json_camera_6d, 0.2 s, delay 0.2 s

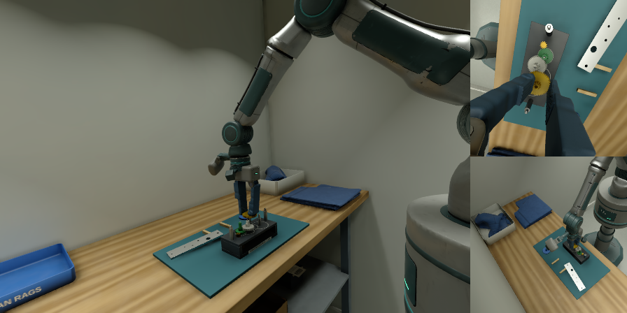R 31 173 728, 9 99 11, -71 -1 70, 26. Base. Camera 370, -8 -99 -13
{"arm": {"position": [0.031, 0.173, 0.728], "rotation": [-0.699, 0.140, -0.702, -0.710, -0.012, 0.704], "gripper": 0.026}, "base": [0.000, 0.000, 0.000]}

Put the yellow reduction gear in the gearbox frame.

{"arm": {"position": [0.032, 0.190, 0.730], "rotation": [-0.699, 0.139, -0.702, -0.710, -0.014, 0.704], "gripper": 0.000}, "base": [0.000, 0.000, 0.000]}
